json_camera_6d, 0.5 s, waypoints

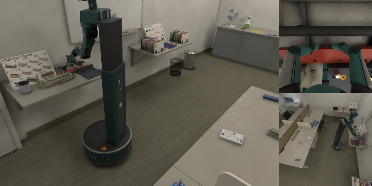R -754 -269 2209, -13 79 60, 95 -7 29, 60, tips 0 -30 150, 27 16 152, -46 27 152. Base. Camera 950, 2 -86 -52
{"arm": {"position": [-0.754, -0.269, 2.209], "rotation": [-0.271, -0.607, 0.747, 0.954, -0.068, 0.291], "gripper": 0.060, "thumb": [0.000, -0.030, 0.150], "index": [0.027, 0.016, 0.152], "middle": [-0.046, 0.027, 0.152]}, "base": [0.000, 0.000, 0.000]}

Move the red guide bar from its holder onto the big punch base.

{"arm": {"position": [-0.756, -0.285, 2.202], "rotation": [-0.270, -0.603, 0.750, 0.955, -0.067, 0.289], "gripper": 0.039, "thumb": [0.000, -0.011, 0.143], "index": [-0.006, -0.002, 0.133], "middle": [-0.006, 0.003, 0.139]}, "base": [0.000, 0.000, 0.000]}
